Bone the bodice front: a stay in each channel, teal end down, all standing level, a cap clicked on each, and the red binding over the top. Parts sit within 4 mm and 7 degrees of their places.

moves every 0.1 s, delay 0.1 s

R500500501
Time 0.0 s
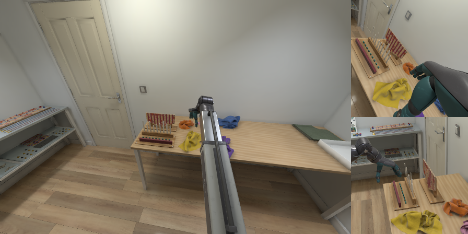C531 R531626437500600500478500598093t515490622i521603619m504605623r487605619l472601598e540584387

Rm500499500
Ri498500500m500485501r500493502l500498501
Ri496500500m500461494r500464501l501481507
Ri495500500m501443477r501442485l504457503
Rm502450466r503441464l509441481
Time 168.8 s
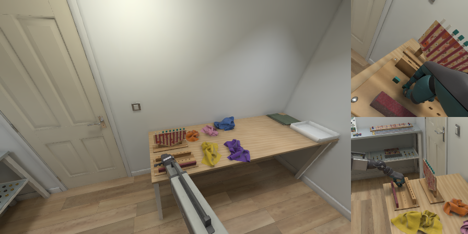C530 R476715417499600507475493597000t516542622i517559622m506537586r491531578l482532569e496659365

Rt505534478i506466483m500498496r500499496
Ri506466482m500498496r500499496l501499496
Rm500498496r500499496
R501498501t504531482i506469486m500498496r500499496l501500496
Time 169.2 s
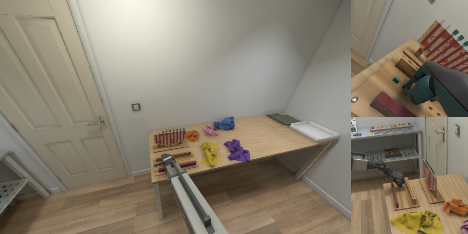C530 R476715417499600507475493597000t516543621i517558621m506536583r492530573l483531564e496659365

R501488500t503526486i504474489m500498496r500499496l501500496
R500477501t503523488i504478491m501498496r500499496l501500496
R499465504t502520490i503481493m501499496r500499496l501500496
R499456508t502519491i502483494m501499496r500499496l500500497
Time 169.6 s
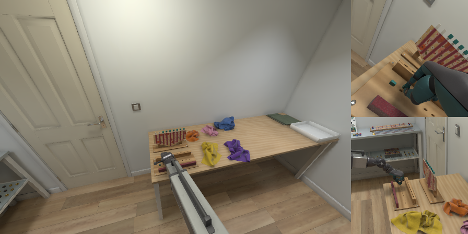C530 R476705417499600508475492597000t515542621i517558622m506536581r492529568l484531559e496651365

R498455515t502517492i502484494m500499496r500500496
R495457523t502516493i502485495m500499496
R493459529t502515493m500499496r500500497
R493461532t502515494i502486496m500499496r500500497
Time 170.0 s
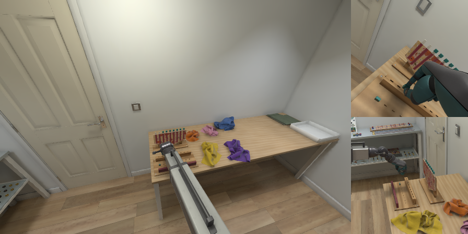C530 R474688425499600507475493597000t515542621i516559622m507535578r492528566l483531557e495638371

R493462533t502514494m500499496
R493463533m500499496r500501498
R493463532
R493463533i502488496m500499497
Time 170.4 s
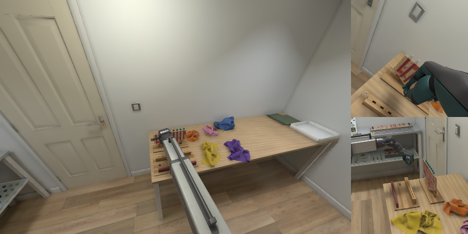C530 R470671439499600507475493597000t515541622i516558621m507534573r492529564l483531556e491624384

R492465535
R491470538m500499498
R490482541t502514494
R491494541
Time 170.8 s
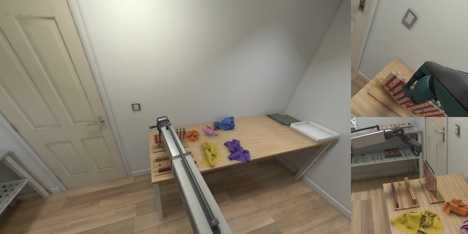C530 R466656457499600507475493597000t515542622i516558621m507533571r492529564l483531556e486609404

R494507529
R497513515
R500509505
R501503501
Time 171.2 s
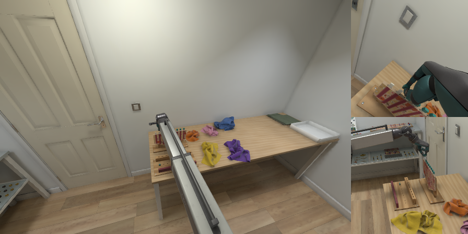C530 R463660465499600507475493597000t515542622i516558621m507533571r492529564l483531556e484612412

hold
hold
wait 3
R501504500500502500500
R501509500500503500500
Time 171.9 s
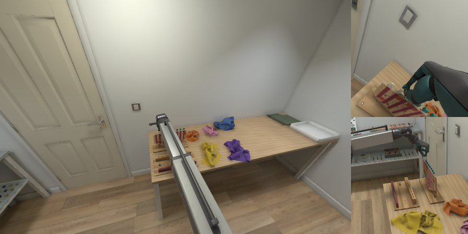C530 R464660465499600507475493597000t515542622i516558621m507533570r492529564l483531556e484613412

R500511500
R500509501
R501505501
hold
